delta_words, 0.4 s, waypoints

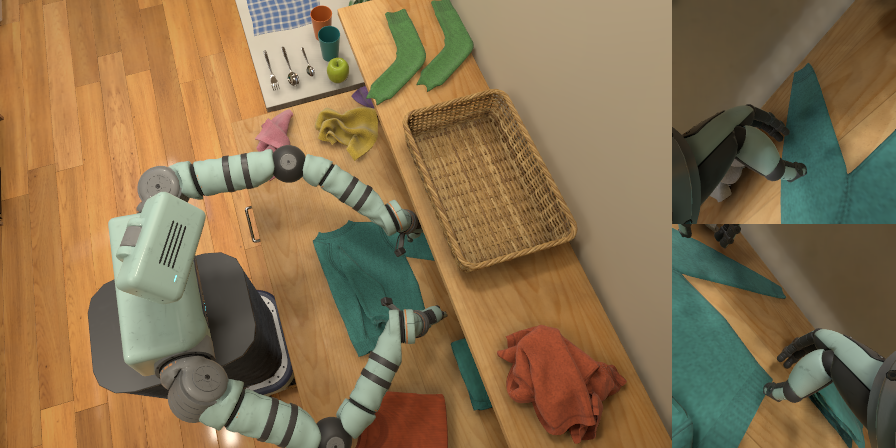R 195 1283 247, 0 100 0, 92 0 39, 34, tips 13 16 105, 18 63 105, 3 62 105. L 196 1284 482, 0 100 0, -96 0 -29, 45, tips 12 -11 104, 18 -68 105, 3 -68 105. Base. Camera 2130, -3 93 38, 100 4 0

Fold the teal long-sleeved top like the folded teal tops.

R right 1 down 33 away 1 tipaway 0 open 1t500500500i500500500m500500500 L down 33 away 1 tipaway 0t500500500i500500500m500500500 B500500500
